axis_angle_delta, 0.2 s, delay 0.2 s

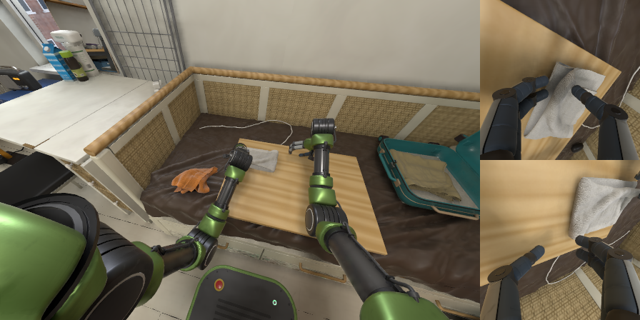R 753 -126 120, 28 47 -84, -14 88 45, 47, tips 0 -33 145, 12 32 147, -12 32 146. L 675 149 71, 42 4 -91, 85 32 41, 35, tips 0 27 145, 12 -25 146, -12 -25 146. Base. Head 14 48. Camera 111 19 719, 65 16 -74, 24 -97 0

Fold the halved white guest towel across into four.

right position: 0.0 0.0 0.0; gripper: 4.8; thumb: 0.0 0.0 0.0; index: 0.0 0.0 0.0; middle: 0.0 0.0 0.0
left position: -0.3 0.0 0.7; gripper: 3.5; thumb: 0.0 0.0 0.0; index: 0.0 0.0 0.0; middle: 0.0 -0.1 0.0
base: 0.0 0.0 0.0
head: -0.1 0.0
